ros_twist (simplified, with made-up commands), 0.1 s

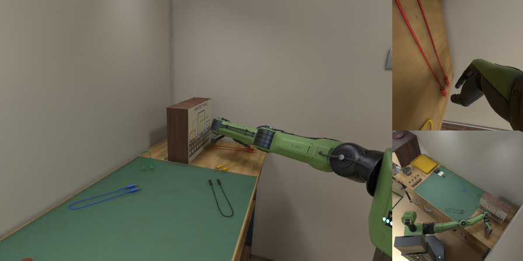R 18 -775 45, -64 45 -62, -65 -75 13, 9, tips 15 30 124, 15 63 125, 6 44 75, -10 40 66. Base. Camera 720 249 478, -35 -89 -28, -93 36 1

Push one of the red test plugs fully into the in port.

twist: {linear: {x: -0.007, y: 0.007, z: -0.090}, angular: {x: 0.10, y: 0.15, z: 0.08}}
gripper: {position: 0.009}
thumb: {thumb_x: 0.000, thumb_y: 0.000, thumb_z: 0.000}
index: {index_x: 0.000, index_y: 0.000, index_z: 0.000}
middle: {middle_x: 0.000, middle_y: 0.000, middle_z: 0.000}
ring: {ring_x: 0.000, ring_y: 0.000, ring_z: 0.000}
cmd_vel: {linear: {x: 0.000, y: 0.000}, angular: {z: 0.00}}
